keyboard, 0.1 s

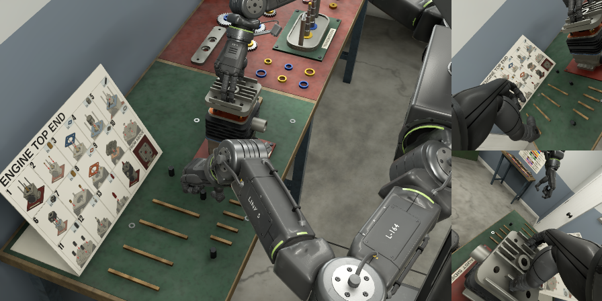R 26 902 1051, -2 100 1, -38 0 -92, 65, tips 13 1 105, 20 78 106, 6 78 105, -9 36 47, -18 36 42. L -37 883 715, 0 100 0, 78 0 -62, 18, tips 14 -18 90, 14 -61 91, 5 -37 62, -8 -34 55, -18 -33 50. Base. Camera 1954, 0 73 68, 100 -1 0

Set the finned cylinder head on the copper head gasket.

R> a1 f2 x15
